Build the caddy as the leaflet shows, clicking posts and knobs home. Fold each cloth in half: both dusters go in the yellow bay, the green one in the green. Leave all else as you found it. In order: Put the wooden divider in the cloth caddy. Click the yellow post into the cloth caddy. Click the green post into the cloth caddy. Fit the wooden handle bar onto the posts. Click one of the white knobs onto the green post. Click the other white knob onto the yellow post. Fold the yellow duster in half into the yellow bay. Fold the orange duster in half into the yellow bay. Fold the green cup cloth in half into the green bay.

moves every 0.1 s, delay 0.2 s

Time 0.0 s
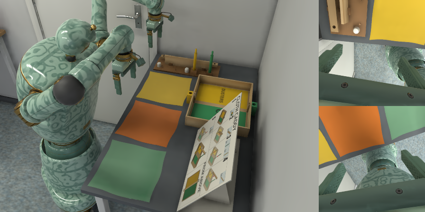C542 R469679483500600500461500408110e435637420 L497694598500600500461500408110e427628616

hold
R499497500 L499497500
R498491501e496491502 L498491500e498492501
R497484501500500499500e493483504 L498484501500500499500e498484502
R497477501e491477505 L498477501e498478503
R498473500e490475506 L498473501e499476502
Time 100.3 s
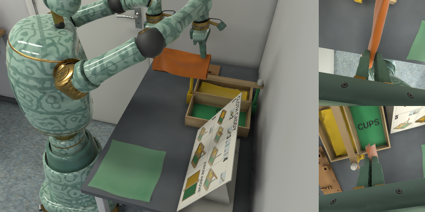C542 R550660509516599496471501404003e498614454 L503662522509600498470500405011e458632578

B521502500
B522502500
B522502500
B522502499
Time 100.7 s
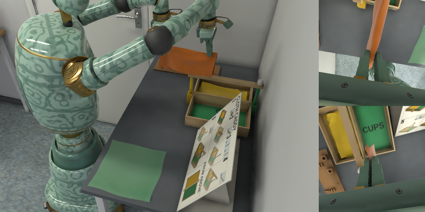C542 R557660513516599496471501404003e506614458 L510662526509600498470500405011e465632582

B523503499
B524503500
B524502500
B524502500
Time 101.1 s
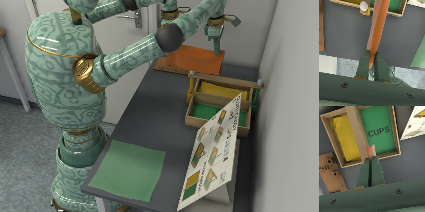C542 R565660516516599496471501404003e512614461 L517662529509600498470500405011e472632586

B524502500
B524503500
B523503500
B522502500
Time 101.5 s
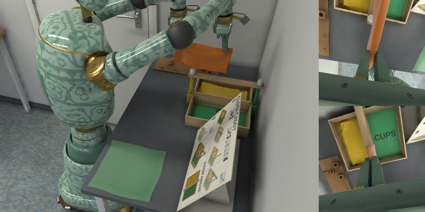C542 R574660521516599496471501404003e521614466 L527662534509600498470500405011e481632591

B521502500
B521502500
B520502500
B519502500
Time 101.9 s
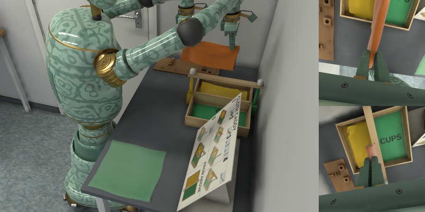C542 R583660526516599496471501404003e532614472 L536662540509600498470500405011e491632596

B517502500
B516502500
B514501500
B513501500
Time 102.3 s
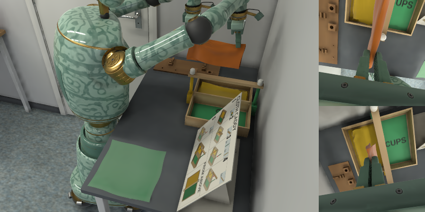C542 R589660530516599496471501404003e537614475 L542662543508600498470500405011e496632599

B511501500
B509501500
B507501500
B505501500
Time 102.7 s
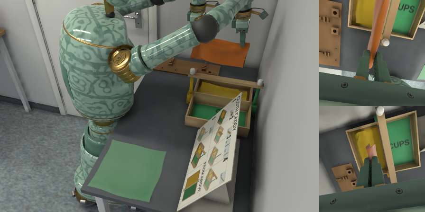C542 R595660533516599496471501404003e542614478 L547662546508600498470500405011e502632602

B503500500
hold
hold
hold
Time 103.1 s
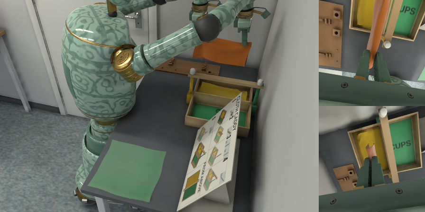C542 R596660534516599496471501404003e544614479 L549662547509600498470500405011e503632603

hold
hold
hold
hold
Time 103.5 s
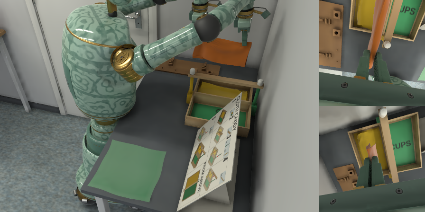C542 R596660534516599496471501404003e544614479 L549662547509600498470500405011e503632603

hold
hold
hold
hold
